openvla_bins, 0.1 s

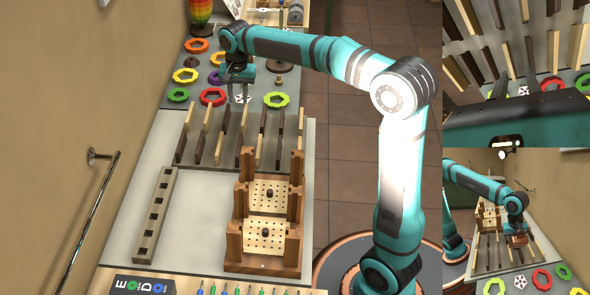R 54 -158 1683, 5 75 66, -99 -6 14, 34. Camera 1928, -5 -75 -66

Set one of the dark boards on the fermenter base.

121 130 139 128 128 128 80
